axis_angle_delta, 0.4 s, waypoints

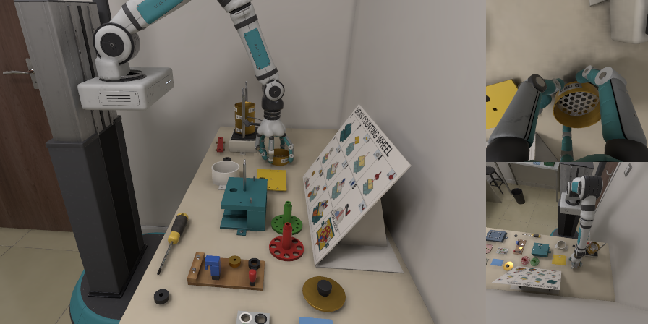R 548 78 29, 0 0 -100, 95 31 0, 100, tips 0 -20 147, 34 -11 147, 46 63 147, -45 62 147, -33 -11 147. Base. Camera 517 -1007 525, -6 90 -44, 100 6 -1

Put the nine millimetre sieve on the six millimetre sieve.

position: 0.0 0.0 0.0; rotation: 0.14 -0.37 -0.92 0.6; gripper: 7.5; thumb: 0.0 0.7 0.0; index: -1.0 0.3 0.0; middle: -0.5 -0.6 0.0; ring: 0.5 -0.7 0.0; little: 1.0 0.3 0.0
base: 0.0 0.0 0.0
